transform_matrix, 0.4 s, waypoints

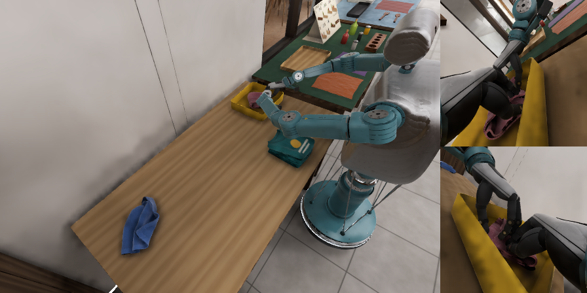R 663 -93 832, 23 42 -88, 76 49 43, 0, tips 14 43 123, 21 50 125, 4 48 124. L 640 -50 839, 17 -34 -93, -43 82 -38, 26, tips 16 -26 124, 21 -65 125, 5 -67 125. Base. Camera 126 972 1719, 45 -49 -75, -78 -62 -7
right matrix: -0.608 0.760 0.228 0.663 0.766 0.488 0.418 -0.093 0.206 0.429 -0.879 0.832; gripper: 0.000; thumb: 0.014 0.043 0.123; index: 0.021 0.050 0.125; middle: 0.004 0.048 0.124
left matrix: -0.889 -0.426 0.169 0.640 -0.458 0.823 -0.336 -0.050 0.004 -0.376 -0.927 0.839; gripper: 0.026; thumb: 0.016 -0.026 0.124; index: 0.021 -0.065 0.125; middle: 0.005 -0.067 0.125
base: 0.000 0.000 0.000

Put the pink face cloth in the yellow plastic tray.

right matrix: -0.608 0.760 0.228 0.663 0.766 0.488 0.418 -0.092 0.207 0.429 -0.880 0.832; thumb: 0.016 0.051 0.119; index: 0.020 0.042 0.122; middle: 0.005 0.045 0.123
left matrix: -0.948 -0.300 0.104 0.641 -0.318 0.903 -0.290 -0.023 -0.007 -0.308 -0.951 0.846; gripper: 0.021; thumb: 0.015 -0.029 0.124; index: 0.021 -0.064 0.125; middle: 0.004 -0.066 0.125
